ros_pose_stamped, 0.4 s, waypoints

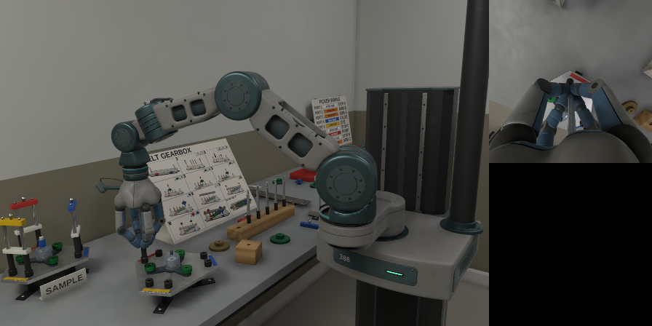R 411 -437 114, 0 0 -100, -97 26 0, 5, tips 0 -12 156, 12 0 157, 0 12 157, -13 0 156. Base. Camera 901 335 492, -74 -64 -22, -65 76 -4
pose: {position: {x: 0.4107, y: -0.4366, z: 0.1143}, orientation: {x: -0.608, y: 0.794, z: 0.000, w: 0.000}}
gripper: {position: 0.0055}
thumb: {thumb_x: 0.0000, thumb_y: -0.0120, thumb_z: 0.1562}
index: {index_x: 0.0119, index_y: 0.0000, index_z: 0.1568}
middle: {middle_x: 0.0000, middle_y: 0.0124, middle_z: 0.1569}
ring: {ring_x: -0.0126, ring_y: 0.0000, ring_z: 0.1564}
base: {forward: 0.0000, left: 0.0000, turn_left: 0.000}

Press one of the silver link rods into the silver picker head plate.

pose: {position: {x: 0.4111, y: -0.4365, z: 0.1032}, orientation: {x: -0.608, y: 0.794, z: 0.000, w: 0.000}}
gripper: {position: 0.0000}
thumb: {thumb_x: 0.0000, thumb_y: 0.0159, thumb_z: 0.1362}
index: {index_x: -0.0291, index_y: 0.0000, index_z: 0.1218}
middle: {middle_x: 0.0000, middle_y: -0.0288, middle_z: 0.1215}
ring: {ring_x: 0.0265, ring_y: 0.0000, ring_z: 0.1231}
base: {forward: 0.0002, left: 0.0000, turn_left: 0.000}
